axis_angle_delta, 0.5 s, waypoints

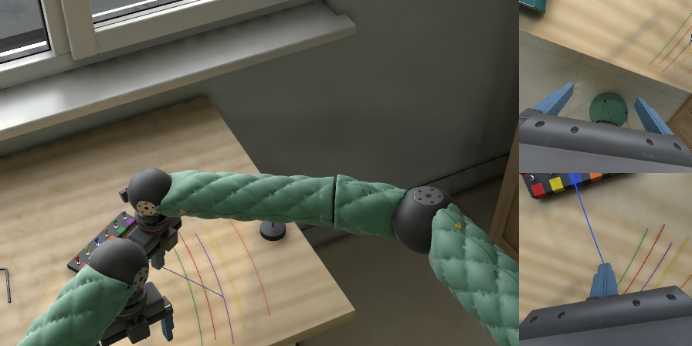R 970 45 806, 5 2 -100, 41 -91 0, 0. L 704 208 957, 0 0 -100, 0 -100 0, 110. Camera -101 458 2152, 61 -37 -70, -53 -85 -1

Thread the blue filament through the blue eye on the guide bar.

right position: 1.0 0.6 -0.1
left position: 0.0 0.0 0.0; rotation: 0.91 -0.39 0.11 0.1
